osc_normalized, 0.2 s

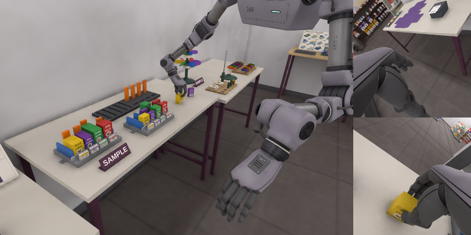R 68 -568 66, 0 0 -100, -40 92 0, 31, tips 15 21 125, 22 67 126, 5 67 126, -11 40 66, -27 38 60. L 487 386 220, 0 0 -100, -100 0 0, 96, tips 15 12 123, 26 -105 124, 5 -106 125, -16 -106 122, -40 -102 103. Base. Camera 844 643 660, -47 -75 -47, -86 51 4

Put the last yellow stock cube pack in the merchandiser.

[0.000, 0.000, 0.000, 0.000, 0.000, 0.000, 0.70, 0.006, 0.055, -0.015, -0.007, -0.023, -0.010, 0.000, -0.017, -0.008, 0.000, 0.000, -0.019, 0.000, 0.000, -0.013, 0.000, 0.000, 0.000, 0.000, 0.000, 0.000, -1.00, 0.000, 0.000, 0.000, 0.000, 0.000, 0.000, 0.000, 0.000, 0.000, 0.000, 0.000, 0.000, 0.000, 0.000, 0.000, 0.000, 0.000, 0.000]
